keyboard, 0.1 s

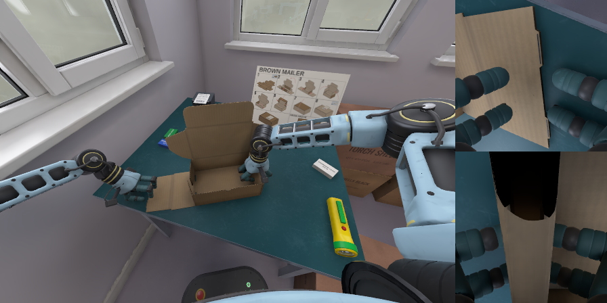R 105 531 343, -1 100 1, -98 0 -17, 5, tips 19 -11 106, 19 10 105, -19 10 105, -19 -11 105. L -284 529 269, 53 85 -2, -85 53 -1, 31, tips 19 23 108, 19 -24 110, -19 -24 109, -19 22 108. Base. Head -9 47. Camera 534, 0 73 68, 100 0 0

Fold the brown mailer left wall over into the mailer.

R> x5 L> d2
